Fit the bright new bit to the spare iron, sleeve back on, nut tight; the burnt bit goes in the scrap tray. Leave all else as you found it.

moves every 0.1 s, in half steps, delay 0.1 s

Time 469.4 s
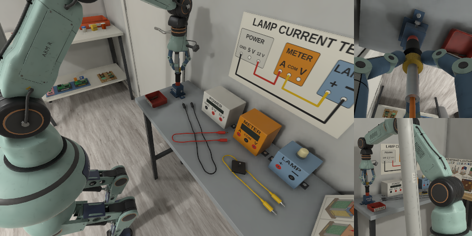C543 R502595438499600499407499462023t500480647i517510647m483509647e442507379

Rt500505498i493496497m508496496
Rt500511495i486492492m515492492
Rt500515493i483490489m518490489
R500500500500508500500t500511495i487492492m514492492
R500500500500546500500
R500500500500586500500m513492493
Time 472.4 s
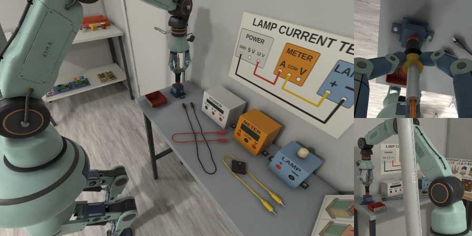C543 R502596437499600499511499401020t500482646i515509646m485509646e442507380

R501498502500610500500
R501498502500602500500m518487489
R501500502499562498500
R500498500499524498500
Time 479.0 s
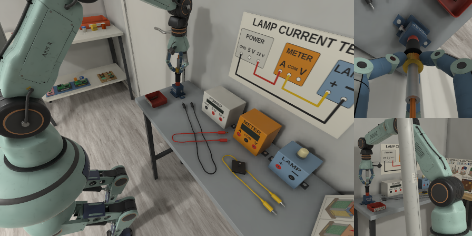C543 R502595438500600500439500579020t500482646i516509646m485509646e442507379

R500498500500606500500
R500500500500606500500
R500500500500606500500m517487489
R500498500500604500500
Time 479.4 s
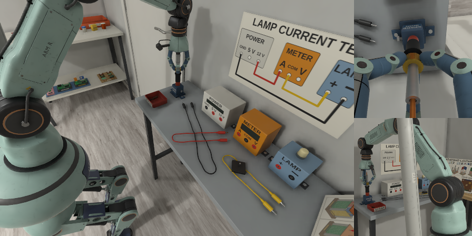C543 R502596438500600499513501599020t500482646i516509646m485509646e442507380

R498498501500604500500
R498498501500604500500
R500498500502606499500
R500498500502604499500
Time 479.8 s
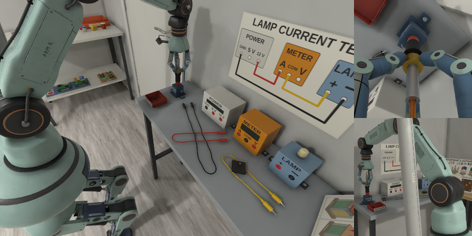C543 R502596438499600499579501561020t500482646i515509646m484508646e442507380

R500498500500604500500
R500500500500606500500
R500498500500604500500
R500498500500604500500
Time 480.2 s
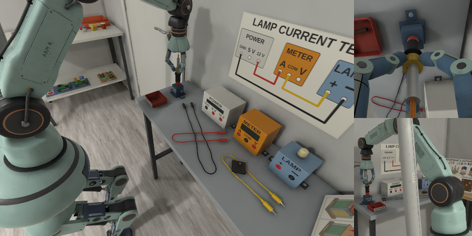C543 R502596438499600500599500487020t500482646i515509646m484508646e442507379

R500500500500604500500
R498498501500604500500
R500498500500604500500
R500498500500606500500
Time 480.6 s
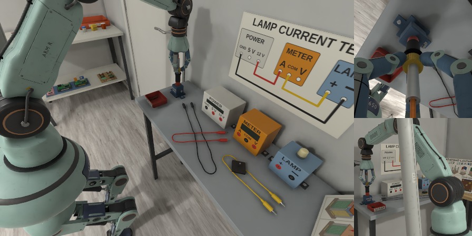C543 R502596437499600500554500416020t500482646i515510646m484508646e442507379

R500498500500606500500i483489490m519488488
R500500500500604500500
R501498502500606500500
R501498502500606500500
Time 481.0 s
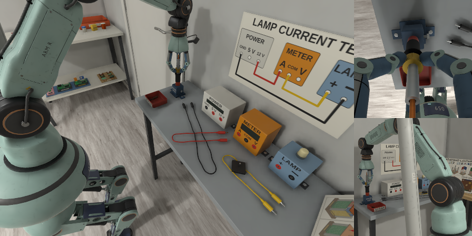C543 R502596437499600500488500401020t500482646i515509646m485509646e442507379

R500500500500582500500
R500498500500538500500
hold
hold
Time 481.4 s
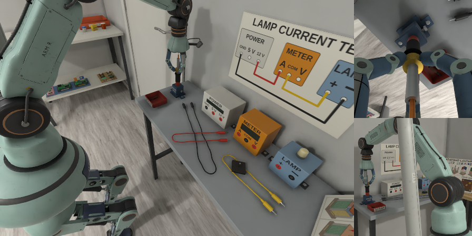C543 R502596438499600500444500417020t500482646i515509646m485509646e442507379

R500498500500494500500t500511495i486492493m514490492
R500498500500482500500t500504499i495497498m505496498
R500498500500446500500t500499500i501500500m499501500
R500500500500410500500t500497500i503501500m498502500
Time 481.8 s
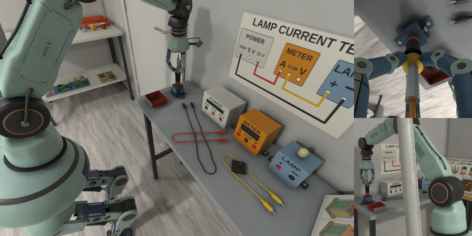C543 R502595437499600500454500411021t500481646i516510646m484509647e442507379

R501500502500392500500t500495499i505502499m496503499
R500500500500388500500t500493500i506502500m494504500
R500500500500388500500t500495500i505502500m495504500
R500500500500390500500m497502500
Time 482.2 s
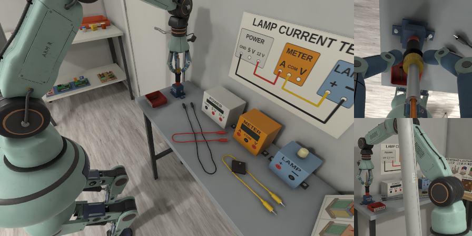C543 R502595438499600500531500405033t500475646i521512646m479512646e442507379

R500500500500388500500
R500500500500388500500
R500500500500388500500
R500500500500388500500
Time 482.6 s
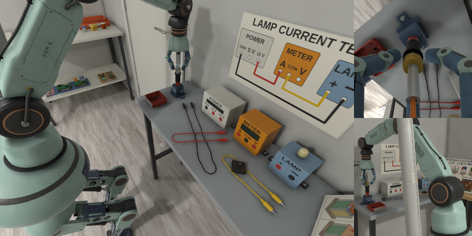C543 R502595438499600500591501460036t500474646i523513646m477513646e442507379

R500500500500390500500
R500500500500388500500
R500500500500388500500
R500500500500390500500
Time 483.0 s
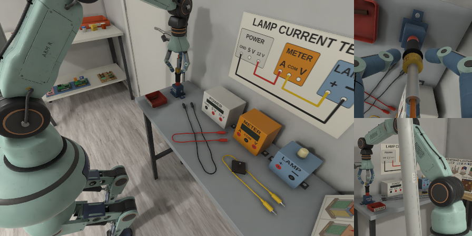C543 R502595438499600500587501549037t500474646i523513646m477513646e442507379

R500500500500388500500
R500500500500388500500
R500500500500388500500
R500500500500388500500
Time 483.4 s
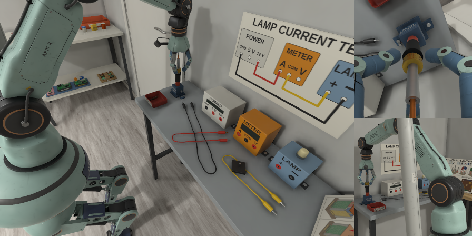C543 R502595438499600500531500595037t500474646i523513646m477513646e442507379

R500500500500388500500
R500500500500388500500
R500500500500388500500
R500500500500388500500
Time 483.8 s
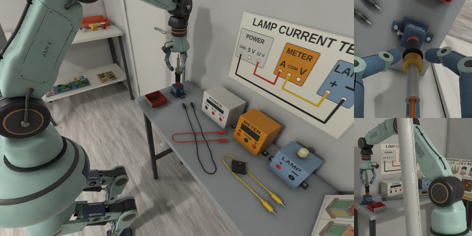C543 R502595438499600500450500587037t500474646i523513646m477513646e442507379

R500500500500390500500
R500500500500388500500
R500500500500388500500
R500500500500398500500
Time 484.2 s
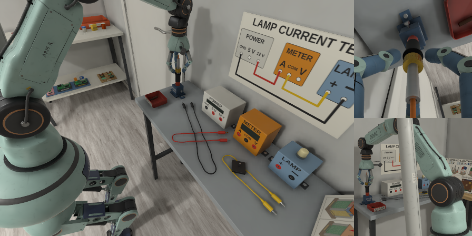C543 R502595438499600500401499511037t500474646i523513646m477513646e442507380

R500500500500436500500
hold
hold
R500500500500500500500
